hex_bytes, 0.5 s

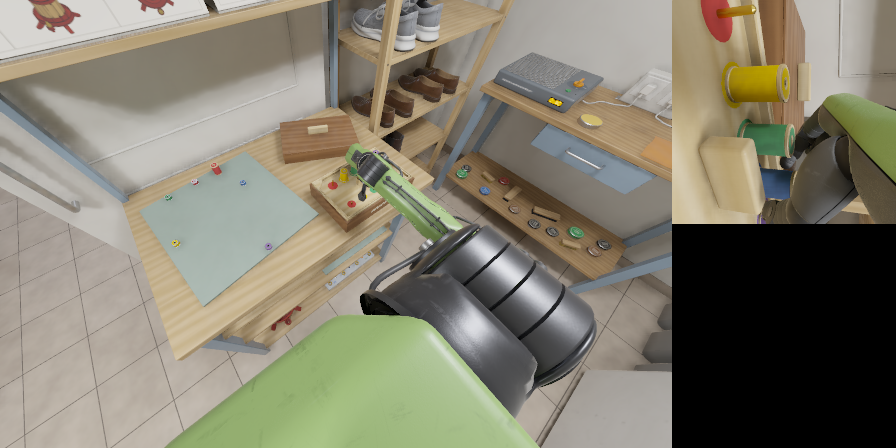R 99 543 590, 46 66 60, -76 -7 65, 21, tips 14 23 124, 15 72 126, 7 44 69, -10 41 61. Base. Camera 1487, 0 85 53, 100 0 0

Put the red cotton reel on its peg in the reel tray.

72881973A8437CD839C7680C7F68008008008007F37F6827801803824800800800
